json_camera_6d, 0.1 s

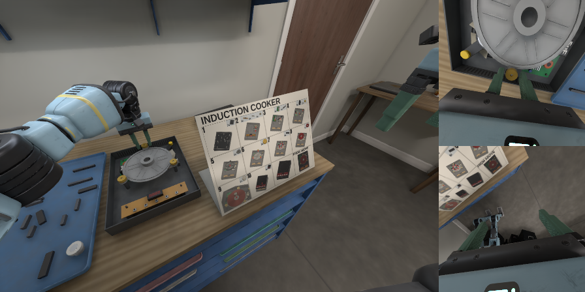R 380 -48 289, 0 76 65, 99 -8 10, 110. L -306 -8 592, 1 77 64, -88 32 -36, 32. Base. Camera 1306, 0 -76 -65
{"right": {"position": [0.380, -0.048, 0.289], "rotation": [-0.128, -0.646, 0.753, 0.992, -0.083, 0.097], "gripper": 0.110}, "left": {"position": [-0.306, -0.008, 0.592], "rotation": [0.483, 0.557, -0.675, -0.876, 0.319, -0.362], "gripper": 0.032}, "base": [0.000, 0.000, 0.000]}

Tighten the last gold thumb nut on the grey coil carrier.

{"right": {"position": [0.380, -0.048, 0.289], "rotation": [-0.128, -0.646, 0.753, 0.992, -0.083, 0.097], "gripper": 0.110}, "left": {"position": [-0.306, -0.009, 0.592], "rotation": [0.494, 0.551, -0.672, -0.869, 0.326, -0.372], "gripper": 0.032}, "base": [0.000, 0.000, 0.000]}
